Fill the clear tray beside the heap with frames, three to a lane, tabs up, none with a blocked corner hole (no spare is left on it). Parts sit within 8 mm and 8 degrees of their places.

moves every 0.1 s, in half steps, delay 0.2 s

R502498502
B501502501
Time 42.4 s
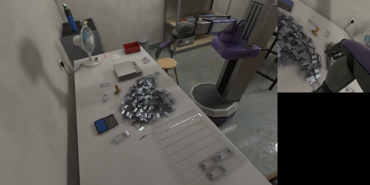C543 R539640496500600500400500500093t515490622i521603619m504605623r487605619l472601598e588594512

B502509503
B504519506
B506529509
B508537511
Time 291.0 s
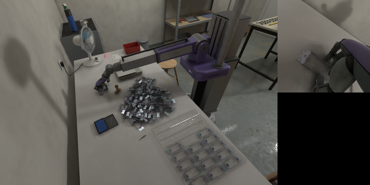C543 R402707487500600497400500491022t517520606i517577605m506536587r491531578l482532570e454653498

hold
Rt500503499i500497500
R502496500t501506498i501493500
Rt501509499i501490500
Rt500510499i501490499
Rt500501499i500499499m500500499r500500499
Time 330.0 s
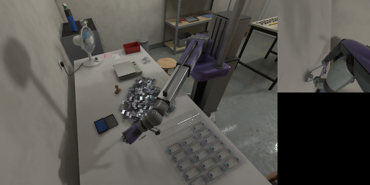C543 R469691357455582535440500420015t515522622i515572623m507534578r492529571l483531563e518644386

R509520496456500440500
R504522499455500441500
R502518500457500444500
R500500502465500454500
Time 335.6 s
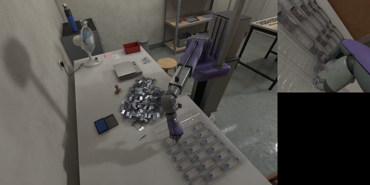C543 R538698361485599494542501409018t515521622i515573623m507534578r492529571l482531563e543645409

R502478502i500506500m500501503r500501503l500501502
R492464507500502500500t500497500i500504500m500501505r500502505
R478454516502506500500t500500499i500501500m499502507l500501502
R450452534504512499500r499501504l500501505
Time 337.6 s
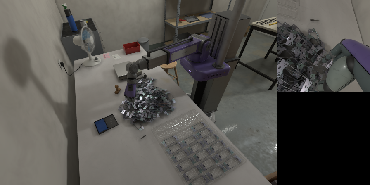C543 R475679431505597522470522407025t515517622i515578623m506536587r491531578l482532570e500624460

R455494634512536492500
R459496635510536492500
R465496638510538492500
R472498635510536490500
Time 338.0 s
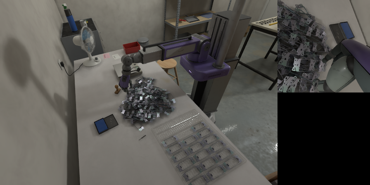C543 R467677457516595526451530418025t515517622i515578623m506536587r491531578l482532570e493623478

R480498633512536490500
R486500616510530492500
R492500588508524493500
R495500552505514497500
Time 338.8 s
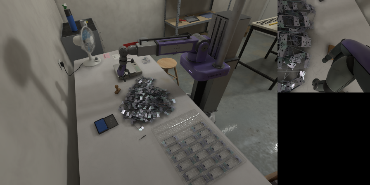C543 R462677488531591526432540439025t515517622i515578623m506536587r491531578l482532570e488622500

hold
hold
hold
R502500500
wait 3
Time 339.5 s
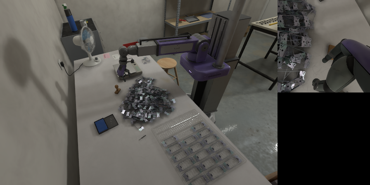C543 R462678488531591526432540439025t515517622i515578623m506536587r491531578l482532570e488622499

hold
Rt500496501i500505500
Rt500487501i500514498
Rt500478500i500522496
Rt500477499i500520496
Ri500513497
hold
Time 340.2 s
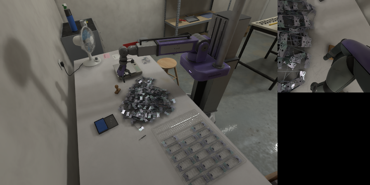C543 R462678488531591526432540439049t515501623i515595621m506536587r491531578l482532570e488622499

hold
hold
R502498500t500502500i500498501
R502498498498496502500t500506500i500495502
R501498494493492503500t500509500i500492503
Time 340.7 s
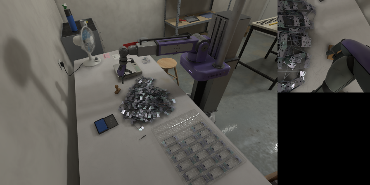C543 R462678488531591526432540439064t515490622i515603619m506536587r491531578l482532570e488622499

R502500490491490504500t500511500i500490503
R502504488491488504500t500510498i500490499
R504506489491488504500t500511492i500489492
R504508489491488504500t500511487i500490486
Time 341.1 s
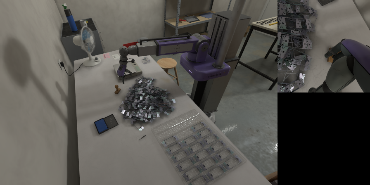C543 R462678486527593524435536433047t515502622i515591622m506536587r491531578l482532570e489623500

R506510489489486504500t500509487i501490485
R506514489489486504500i500497493
R506516489489488504500t501505496i501496496
R508518489489488504500t500501499i500499499
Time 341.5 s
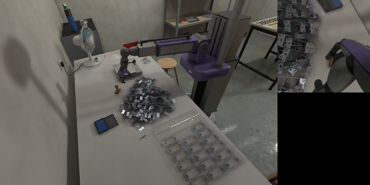C543 R463680484523595521440531426029t515514609i516580607m506536587r491531578l482532570e490624501

R511522488489488504500t500502500i500497499m500499497r501500497l501500498
R510524490491488504500t500503499m500501500r501500500l500500501
R508524489491490502500t501504499i501498499m500500499r500500499l500500501
R510524492491490502500t500501499i500499499m500500502r500500501
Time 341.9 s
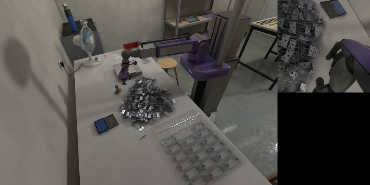C543 R464684481519597516445524420025t516517607i516578606m506536585r491531577l482532569e491629502

R509524494492492500500t501500500m500500501
R509522494492492500500
R509522494494494501500
R509516496496496501500
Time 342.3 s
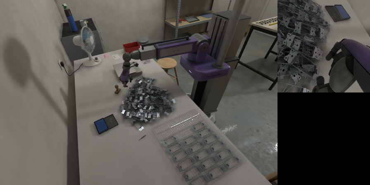C543 R466690479517598511451519415022t517519606i516576605m506536587r492531578l482532570e492635503

R506510499498498502500
R502504500498498502500
hold
hold
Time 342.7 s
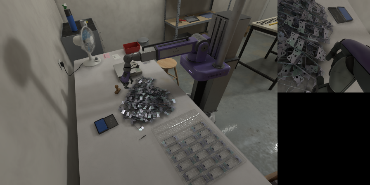C543 R467692478516598510453516413023t517519606i516576605m506536587r492531578l482532570e493637504

hold
R504506501
R506514501
R507526504
R509532504
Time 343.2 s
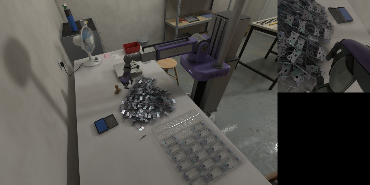C543 R467694478516598509453516413023t517519606i516576605m506536587r492531578l482532570e494639504

R509530504
R507522504
hold
R502502502
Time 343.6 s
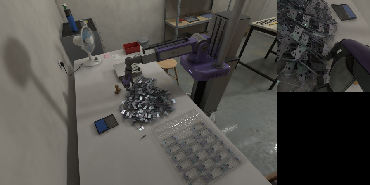C543 R469700478516598509453516413023t517519606i516576605m506536587r492531578l482532570e495643504

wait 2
Rt500503498i500497500
R500500500t501506498i501494501
Rt501509498i501491500
Rt500510499i501490500
Rt500501499i500498499r500500499
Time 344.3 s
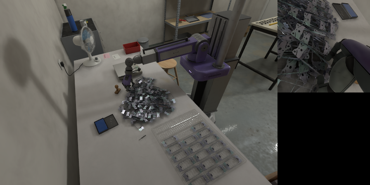C543 R469700479516598509453516413019t517522605i517574605m506536587r492531578l482532570e495644504

Rt500503498i501496498m500499496r500499496l501500498
Rt501503499i501496498m500498496l501499496
Rt500498501i500499501m500500501r499500500l500501501
Rt500500501i500499501l500501503
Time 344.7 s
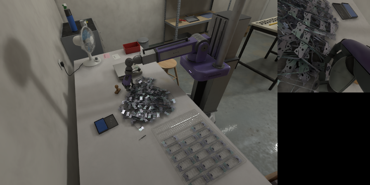C543 R469700478516598509453516413007t517529603i518566604m506536585r492531577l482532569e495644504

Rt500501501i500501501r500501502
Rt500503499i500497499m500501500r500500499l500500501
Rt500504498i500495498m500499498r500499497l501500498
Rt500499500i500499499m500500498r500499498l501500499
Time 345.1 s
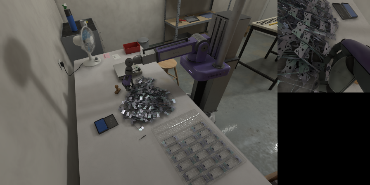C543 R469700478516598509453516413006t518529604i518565605m506536586r491531578l482532570e495644504

R502496500t499493502i499508501m500500501r500500499l501500501
Rt499488503i498514502m500501502r500501501
R502494502t499490502i498513501l500501502
hold
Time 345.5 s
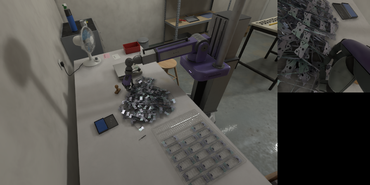C543 R469700478516598509453516413009t517527604i518567605m506536586r491531577l482532569e495644504

R500494502
R498486500
R496472499
R496448499
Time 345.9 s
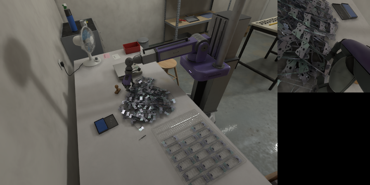C543 R469699479516598509453516413022t517520606i516577605m506536587r491532578l482532570e495643504

R496430499
R498430500
R500446502
R502470502
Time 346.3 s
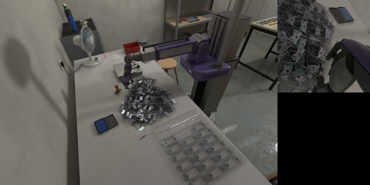C543 R468689478516598509453516413022t516520606i516577605m506536587r491532578l482533570e494634504

hold
hold
hold
R500488500
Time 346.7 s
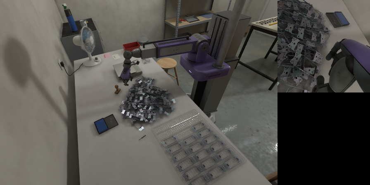C543 R468684478516598509453516413022t516520606i516577605m506536587r491532578l482533570e494631504

R500478500
R500470500
R502470502
R502478502
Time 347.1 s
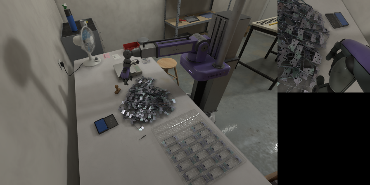C543 R468681478516598509453516413022t516520606i516577605m506536587r491532578l482533570e494628504

hold
hold
hold
B499504500
B498516500
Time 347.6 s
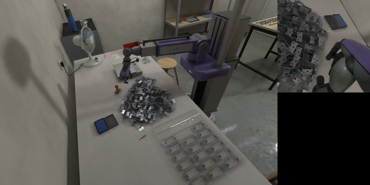C543 R468678478516598509453516413022t516520606i516577605m506536587r491532578l482533570e494626504

B496532500
B494546500
B493554500
B493555500
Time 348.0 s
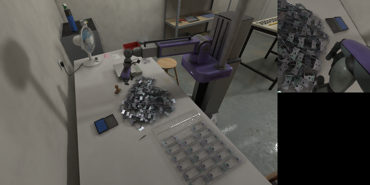C543 R472678468516598509453516413022t516520606i516577605m506536587r491532578l482533570e498626493

B494548500
B496536500
B498519500
hold
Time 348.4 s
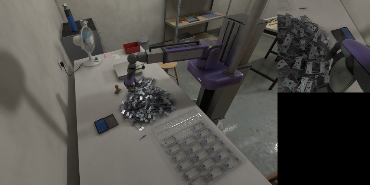C543 R479678448516598510453516413022t516520606i516577605m506536587r491532578l482533570e505626475

hold
hold
hold
hold
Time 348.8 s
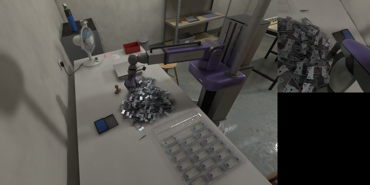C543 R479678448516598509453516413022t516520606i516577605m506536587r491532578l482533570e506626474

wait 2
R502494502
R502480502e500482500
R502464500e500466500
R500448500e500450500
